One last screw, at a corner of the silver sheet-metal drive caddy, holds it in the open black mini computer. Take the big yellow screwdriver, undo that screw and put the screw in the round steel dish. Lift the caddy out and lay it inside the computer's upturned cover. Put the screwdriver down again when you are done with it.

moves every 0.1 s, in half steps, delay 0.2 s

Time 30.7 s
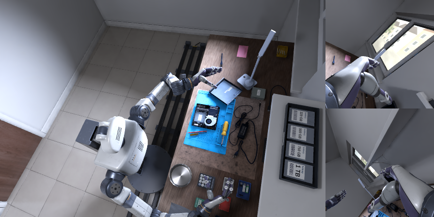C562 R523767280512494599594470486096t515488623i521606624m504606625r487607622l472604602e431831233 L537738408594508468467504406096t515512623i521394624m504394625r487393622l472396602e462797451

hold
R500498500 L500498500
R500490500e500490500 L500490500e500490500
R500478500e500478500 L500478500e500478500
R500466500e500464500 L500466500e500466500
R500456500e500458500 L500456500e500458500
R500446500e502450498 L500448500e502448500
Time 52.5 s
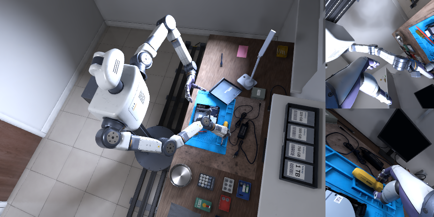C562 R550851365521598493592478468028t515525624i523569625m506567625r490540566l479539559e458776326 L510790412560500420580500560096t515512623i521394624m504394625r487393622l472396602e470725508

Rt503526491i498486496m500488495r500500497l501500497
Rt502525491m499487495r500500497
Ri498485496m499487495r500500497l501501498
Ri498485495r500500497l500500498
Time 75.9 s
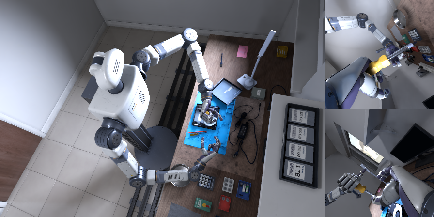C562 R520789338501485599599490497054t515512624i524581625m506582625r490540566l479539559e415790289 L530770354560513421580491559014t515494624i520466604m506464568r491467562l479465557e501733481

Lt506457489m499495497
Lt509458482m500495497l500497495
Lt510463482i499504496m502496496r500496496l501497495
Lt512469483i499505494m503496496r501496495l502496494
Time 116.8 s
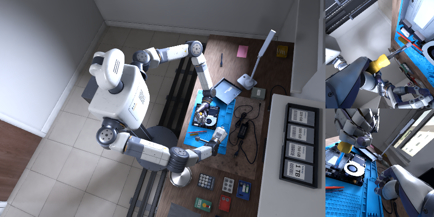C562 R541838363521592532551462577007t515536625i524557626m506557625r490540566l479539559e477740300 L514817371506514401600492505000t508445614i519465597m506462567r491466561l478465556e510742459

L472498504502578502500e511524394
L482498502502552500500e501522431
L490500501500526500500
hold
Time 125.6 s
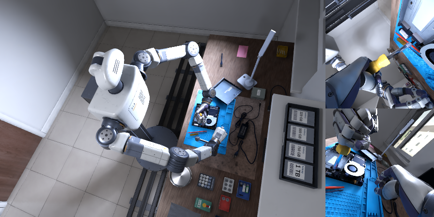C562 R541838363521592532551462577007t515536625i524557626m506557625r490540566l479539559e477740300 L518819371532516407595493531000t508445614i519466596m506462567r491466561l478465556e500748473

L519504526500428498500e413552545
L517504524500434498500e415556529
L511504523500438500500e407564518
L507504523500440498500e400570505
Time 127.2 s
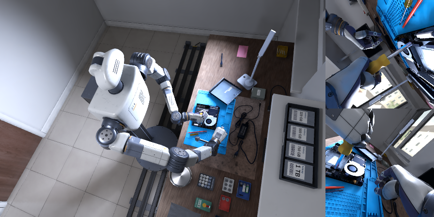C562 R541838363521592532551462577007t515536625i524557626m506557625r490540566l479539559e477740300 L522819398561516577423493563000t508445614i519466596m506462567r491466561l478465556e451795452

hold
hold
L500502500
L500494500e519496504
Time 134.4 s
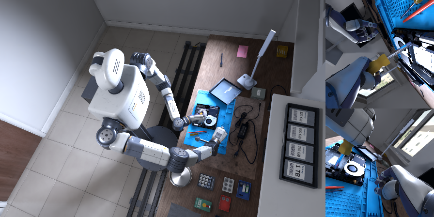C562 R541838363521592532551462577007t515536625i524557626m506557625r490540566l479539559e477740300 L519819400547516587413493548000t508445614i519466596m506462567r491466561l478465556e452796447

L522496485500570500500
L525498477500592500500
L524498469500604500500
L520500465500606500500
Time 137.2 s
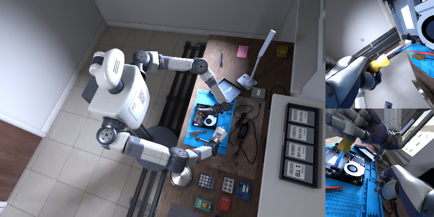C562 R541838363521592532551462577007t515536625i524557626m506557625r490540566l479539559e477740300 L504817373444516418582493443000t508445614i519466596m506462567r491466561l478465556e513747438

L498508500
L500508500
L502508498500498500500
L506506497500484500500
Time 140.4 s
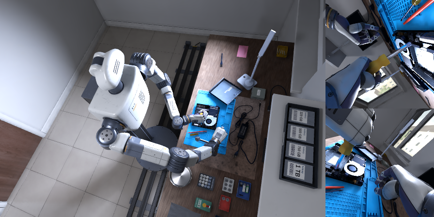C562 R541838363521592532551462577007t515536625i524557626m506557625r490540566l479539559e477740300 L520819399551517584415494553000t508445614i519466596m505462568r490466562l478464557e451795448

Lm500499490r502496495l502496495
hold
L498496502e511496505
L500488502e527492509
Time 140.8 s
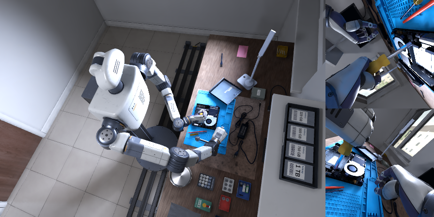C562 R541838363521592532551462577007t515536625i524557626m506557625r490540566l479539559e477740300 L519819399547516587413494548000t508445614i519466596m505462567r490465562l478464557e451796446

L506484499502514500500e534486528
L511488495502532500500e529480553
L519494488500560500500e527466587
L526496479500584500500e539444620
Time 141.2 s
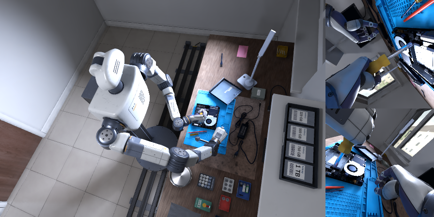C562 R541838363521592532551462577007t515536625i524557626m506557625r490540566l479539559e477740300 L520818399549515586414493550000t508445614i519466596m505462567r491465562l478464556e455795448

L525498471500600500500
L522500465498606500500
L513500462498608502500
L507498459498608502500
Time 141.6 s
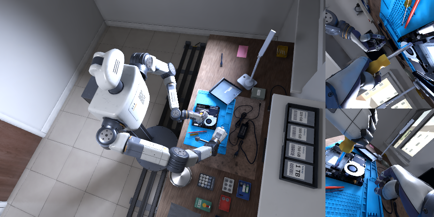C562 R541838363521592532551462577007t515536625i524557626m506557625r490540566l479539559e477740300 L525817394585514551449493586000t508445614i519466596m505462567r491465562l478464556e462785468

L499500464500598502500e554408560
L494502470500582502500e562420530
L495502474502572502500e575424507
L495502476500568502500e581428490
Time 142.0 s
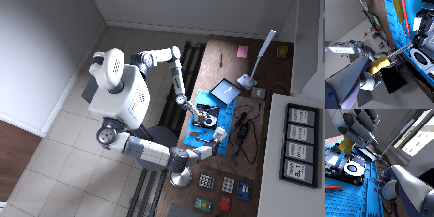C562 R541838363521592532551462577007t515536625i524557626m506557625r490540566l479539559e477740300 L527817384598514485516493598000t508445614i519466596m505462567r491465562l478464556e473766486

L491502479500568502500e584430475
L485502478500568502500e588432459
L483500476502574500500
L477498477500584500500
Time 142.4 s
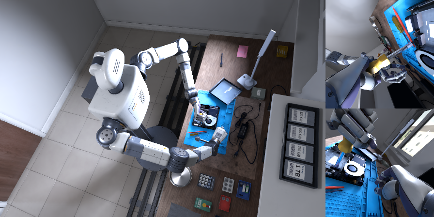C562 R541838363521592532551462577007t515536625i524557626m506557625r490540566l479539559e477740300 L525817378581515443559493581000t508445614i519467596m505462567r491465562l478464556e488752485

L471500479502598502500
L464500484502606502500e569482393
L462500489504608501500e552504385
L459502497504608501500e539522376
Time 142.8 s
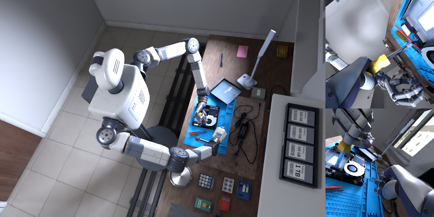C562 R541838363521592532551462577007t515536625i524557626m506557625r490540566l479539559e477740300 L519817372539514409592493538000t508445614i519467596m505462567r491465562l478464556e504742471

L462500501502604500500e528528369
L468500504502586500500e514530387
L476498505502564502500
L486498504502536502500
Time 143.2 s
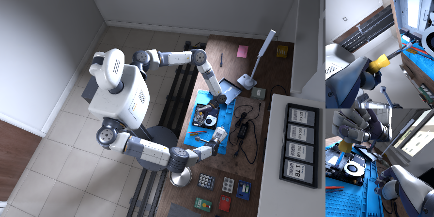C562 R541838363521592532551462577007t515536625i524557626m506557625r490540566l479539559e477740300 L509818372470515406595493469000t508445614i519467596m505462567r491465562l478464556e513744449

hold
hold
hold
hold
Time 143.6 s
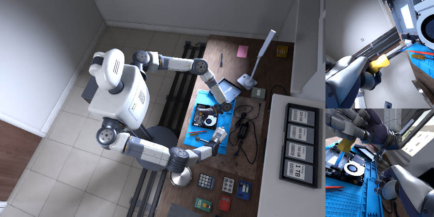C562 R541838363521592532551462577007t515536625i524557626m506557625r490540566l479539559e477740300 L504818373444516419582494443000t508445614i519467596m505462567r491465562l478464556e513747437

L500502498500502500500
L500504498
L500506500
L500508500
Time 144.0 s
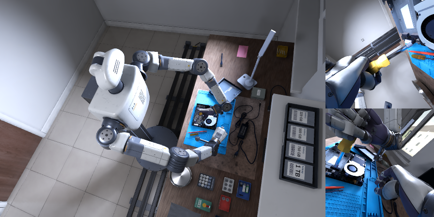C562 R541838363521592532551462577007t515536625i524557626m506557625r490540566l479539559e477740300 L504818373444516419581494442000t508445614i519467596m505462567r491465562l478464556e513747437

L500508500
L502506500502498500500
L506504497502484500500
L511502495500466500500
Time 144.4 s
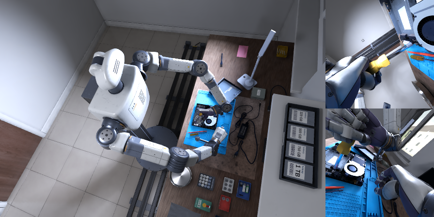C562 R541838363521592532551462577007t515536625i524557626m506557625r490540566l479539559e477740300 L504819373443516419581494442000t508445614i519467596m505462567r491465562l478464556e512749436

L521502493500442500500
L528502495498426500500
L532502498498416500500e469492621
L532502502498412500500e460496616
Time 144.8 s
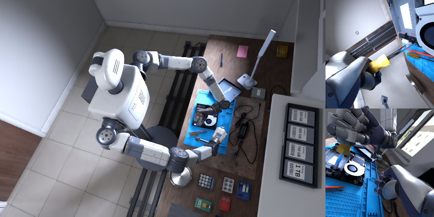C562 R541838363521592532551462577007t515536625i524557626m506557625r490540566l479539559e477740300 L507820371461516409591494460000t508445614i519467596m505462567r491465562l478464556e512748445

L533502506498412500500
L534502510498412500500
L532502516498412498500
L529502521500412498500
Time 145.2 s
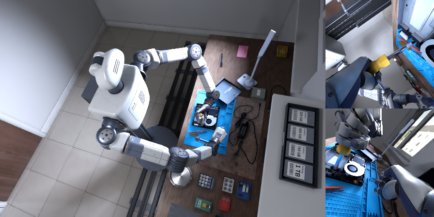C562 R541838363521592532551462577007t515536625i524557626m506557625r490540566l479539559e477740300 L516819371517516403599494516000t508445614i519467596m505462567r491465562l478464556e505747467

L523502523500418498500e404552569
L519502524500426498500e405556548
L515502522500434498500e407562532
L511502523500438498500e396572519
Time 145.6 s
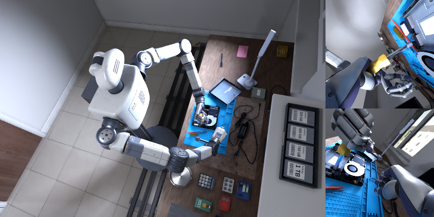C562 R541838363521592532551462577007t515536625i524557626m506557625r490540566l479539559e477740300 L523819375568516428573494568000t508445614i519467595m505462567r491465562l478464556e488754483

L507502521500440498500e381582503
L505500524500440498500
L503500526500438498500
L502500528500434498500e412568461
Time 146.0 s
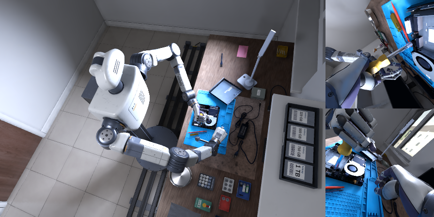C562 R541838363521592532551462577007t515536625i524557626m506557625r490540566l479539559e477740300 L527819380591516463539494592000t508445614i519467595m505462567r491465562l478464556e469768487

L500502528500426498500
L496502531502418500500
L490502532502414500500e458562411
L484502530502412500500e504548405
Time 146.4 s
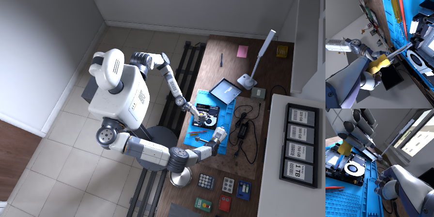C562 R541838363521592532551462577007t515536625i524557626m506557625r490540566l479539559e477741300 L528819387599515506495495600000t508445614i519467595m505462567r491465562l478464556e450781480

L481502527502412498500e536540399
L479502523502414500500e533536391
L478502519502426500500e517532397
L481502512504442499500e503522415
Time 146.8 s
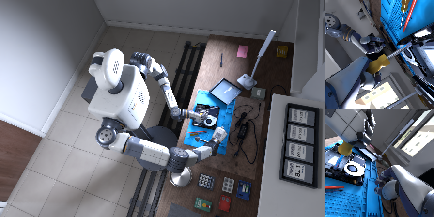C562 R541838363521592532551462577007t515536625i524557626m506557625r490540566l479539559e477740300 L524819396574516565435495576000t508445614i519467595m505462567r491465562l478464556e449793458

L487500506504466498500
hold
hold
L502502502502500500500
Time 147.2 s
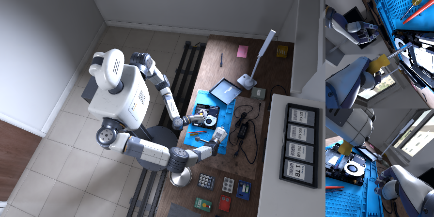C562 R541838363521592532551462577007t515536625i524557626m506557625r490540566l479539559e477740300 L519819399549516586414494550000t508445614i519467596m505462567r491465562l478464556e449796447

hold
L502498500e510498503
L502490500e527494509
L506484499504510499500e539488523
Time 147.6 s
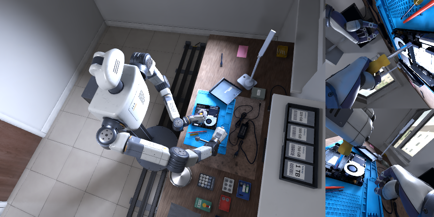C562 R541838363521592532551462577007t515536625i524557626m506557625r490540566l479539559e477740300 L519819399547516587413494549000t508445614i519467595m505462567r491465562l478464556e449796446

L511486495502528500500e534482546
L519490490500552500500e528470577
L524496481500578500500e536450612
L525496473500596498500
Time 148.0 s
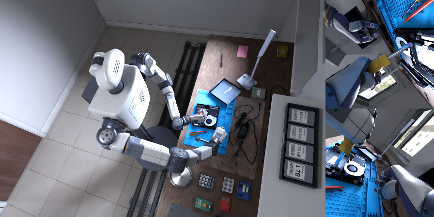C562 R541838363521592532551462577007t515536625i524557626m506557625r490540566l479539559e477740300 L520818399554515583417493555000t508445614i519467595m505462567r491465562l478464556e455794450

L522500467498606500500
L518500464498606500500
L511498460498608502500
L501498460500602502500
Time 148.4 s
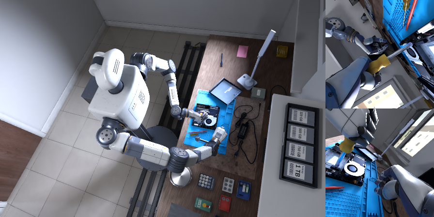C562 R541838363521592532551462577007t515536625i524557626m506557625r490540566l479539559e477740300 L526817392591514539461494592000t508445614i519467595m505462567r491465562l478464556e463782473

L496500468500590502500e564414540
L493504475500576502500e574424513
L495504476502568502500e582426496
L491502477502566502500e586430477
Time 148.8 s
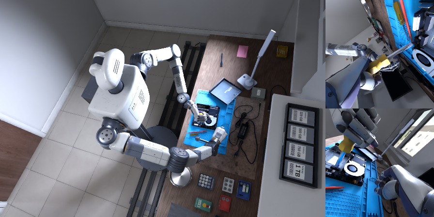C562 R541838363521592532551462577007t515536625i524557626m506557625r490540566l479539559e477740300 L527817382596514475526494596000t508445614i519467595m505462567r491465562l478464556e474764487

L487500477500570502500
L483500478500574502500
L477502477500586502500
L469502478502600500500
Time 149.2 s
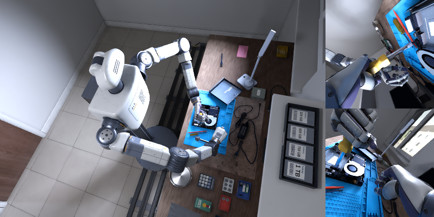C562 R541838363521592532551462577007t515536625i524557626m506557625r490540566l479539559e477740300 L524817376571514431570494571000t508445614i519467595m505462567r491465562l478464556e495748481

L464502484504608499500
L463502491504610501500e561494375
L461502497504610501500e542518370
L460502503504606501500e527526366
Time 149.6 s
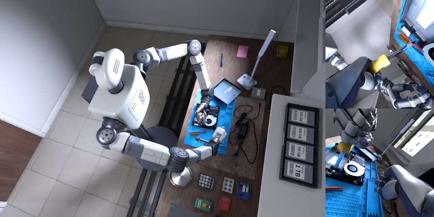C562 R541838363521592532551462577007t515536625i524557626m506557625r490540566l479539559e477740300 L515817371514514402599493513000t508445614i519467595m505462567r491465562l478464556e510742461

L469500506502588500500e514526385
L476498505502566500500e505522413
L486498504502538500500
hold
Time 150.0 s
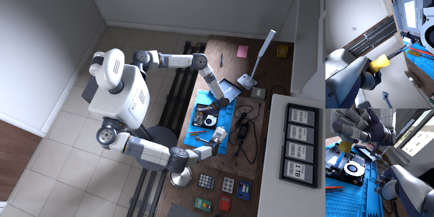C562 R541838363521592532551462577007t515536625i524557626m506557625r490540566l479539559e477740300 L506818372453515413587494451000t508445614i519467595m505462567r491465562l478464556e513747439

hold
hold
hold
L498504500
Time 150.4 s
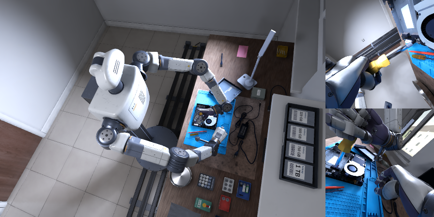C562 R541838363521592532551462577007t515536625i524557626m506557625r490540566l479539559e477740300 L504817373443516419581494442000t508445614i519467595m505462567r491465562l478464556e513747437

L496506501500500500500
L498508500
L500508500
L500508500
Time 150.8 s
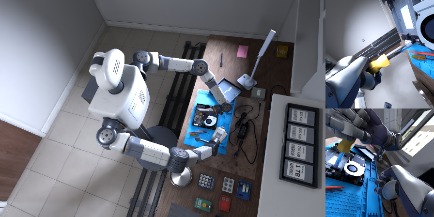C562 R541838363521592532551462577007t515536625i524557626m506557625r490540566l479539559e477740300 L504818373443516419581494442000t508445614i519467595m505462567r491465562l478464556e513748436

L500506500500498500500
L506506497500484500500
L514506496500466500500
L522506495498442500500
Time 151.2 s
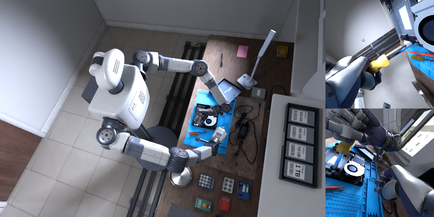C562 R541838363521592532551462577007t515536625i524557626m506557625r490540566l479539559e477740300 L504819373444516419582494443000t508445614i519467595m505462567r491465562l478464556e513749437

L528506496498424500500
L532506500498414500500e467494621
L535506504498412500500e456498616
L535506508498412500500e445508610
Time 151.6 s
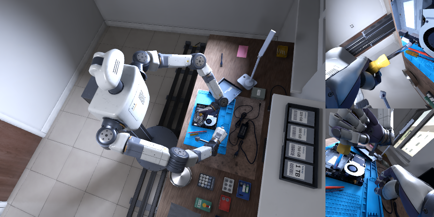C562 R541838363521592532551462577007t515536625i524557626m506557625r490540566l479539559e477740300 L510819370481517403598494479000t508445614i519467595m505462567r491465562l478464556e509747457

L534506512498410498500e433520605
L531504518498410498500e421530595
L529504523498412498500
L523506525498418498500
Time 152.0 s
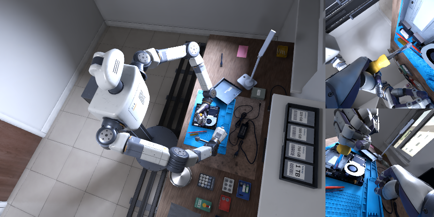C562 R541838363521592532551462577007t515536625i524557626m506557625r490540566l479539559e477741300 L518819371531517406595494530000t508445614i519467595m505462567r491465562l478464556e501748472

L519506526498426498500e401562549
L515506526500434498500e405564532
L511506525500438498500e395572517
L507506523500440498500e375586504
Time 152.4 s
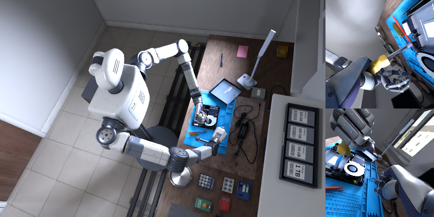C562 R541838363521592532551462577007t515536625i524557626m506557625r490540566l479539559e477740300 L525819377579516441561494579000t508445614i519467595m505462567r491465562l478464556e480760487

L505504526500438498500e367588487
L502504528500436498500e379582469
L502504530502432498500e406568457
L498506531502426498500
